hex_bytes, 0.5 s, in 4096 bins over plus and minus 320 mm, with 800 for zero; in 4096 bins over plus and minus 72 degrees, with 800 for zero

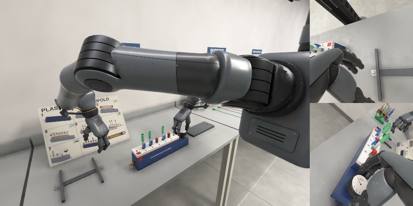R 151 404 724, 0 100 3, -82 2 -58, 53, tips 17 12 124, 27 81 124, 6 82 125, -13 40 67. L -284 358 543, -38 90 22, -84 -44 31, 72, tips 17 -2 124, 28 -91 125, 6 -91 125, -13 -41 67. Base. Camera 491, -1 30 95, 100 2 0

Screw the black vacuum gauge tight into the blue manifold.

7FF8077FF7DD7FF1E471E8008008008008008008008008008008008008008008008008008003F7800800800800800800800800800800800800800800800
